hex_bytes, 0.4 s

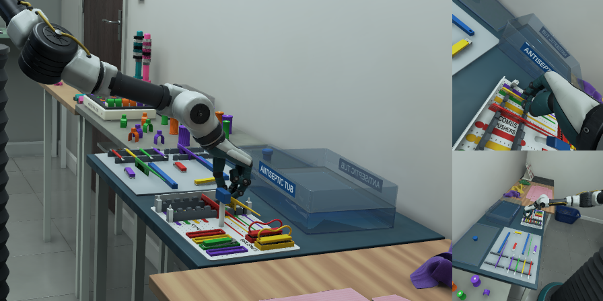R 39 502 1606, 0 100 0, 90 0 44, 0, tips 15 38 124, 23 53 126, 6 53 125, -10 40 62, -21 40 57. Base. Camera 542, 2 24 97, 100 -6 0

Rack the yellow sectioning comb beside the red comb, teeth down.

7F776274C800800800FFF8008008008037F37F58008008008018047D97FA8017E4800800800
